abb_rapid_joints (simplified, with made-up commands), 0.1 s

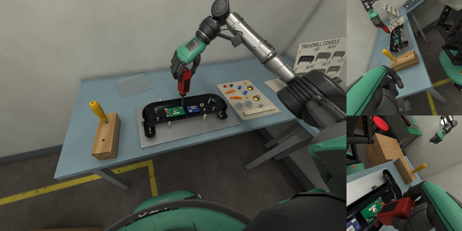R joints 71 44 -48 82 103 -94 -77, 525 -183 219, 16 5 -99, -33 95 -1, 35, tips 22 22 124, 22 73 126, 4 72 126, -13 65 120, -28 68 109. L joints 43 108 -45 98 141 -78 -87, 342 459 223, -1 0 -100, -26 97 0, 16, tips 17 -25 107, 17 -68 108, 6 -43 74, -10 -41 66, -21 -39 59. Torso joints 274. Base. Head -15 47. Camera 117 -21 515, 59 -17 -79, -25 -97 2
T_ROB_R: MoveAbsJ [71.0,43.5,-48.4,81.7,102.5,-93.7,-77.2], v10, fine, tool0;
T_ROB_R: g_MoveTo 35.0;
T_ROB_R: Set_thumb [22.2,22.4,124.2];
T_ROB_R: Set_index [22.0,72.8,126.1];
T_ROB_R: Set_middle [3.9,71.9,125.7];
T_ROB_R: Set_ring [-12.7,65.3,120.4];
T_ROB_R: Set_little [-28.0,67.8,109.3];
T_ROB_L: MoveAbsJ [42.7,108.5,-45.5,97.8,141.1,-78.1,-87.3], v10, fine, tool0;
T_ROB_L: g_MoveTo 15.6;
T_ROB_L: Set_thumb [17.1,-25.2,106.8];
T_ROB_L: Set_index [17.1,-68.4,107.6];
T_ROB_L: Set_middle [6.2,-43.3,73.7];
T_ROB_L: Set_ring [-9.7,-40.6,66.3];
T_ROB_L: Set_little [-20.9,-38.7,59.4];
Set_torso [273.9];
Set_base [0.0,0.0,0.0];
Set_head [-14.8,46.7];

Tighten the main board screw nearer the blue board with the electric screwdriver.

T_ROB_R: MoveAbsJ [71.1,43.5,-48.4,81.8,102.6,-93.7,-77.1], v20, fine, tool0;
T_ROB_R: g_MoveTo 20.2;
T_ROB_R: Set_thumb [20.8,62.5,107.2];
T_ROB_R: Set_index [19.6,47.7,118.5];
T_ROB_R: Set_middle [3.8,58.5,121.1];
T_ROB_R: Set_ring [-12.2,62.9,119.7];
T_ROB_R: Set_little [-27.9,67.7,109.3];
T_ROB_L: MoveAbsJ [42.8,108.5,-45.5,97.8,141.2,-78.1,-87.4], v10, fine, tool0;
T_ROB_L: g_MoveTo 15.3;
T_ROB_L: Set_thumb [17.1,-25.3,106.8];
T_ROB_L: Set_index [16.7,-68.4,107.5];
T_ROB_L: Set_middle [6.2,-43.3,73.9];
T_ROB_L: Set_ring [-9.8,-40.7,66.4];
T_ROB_L: Set_little [-20.6,-38.6,59.3];
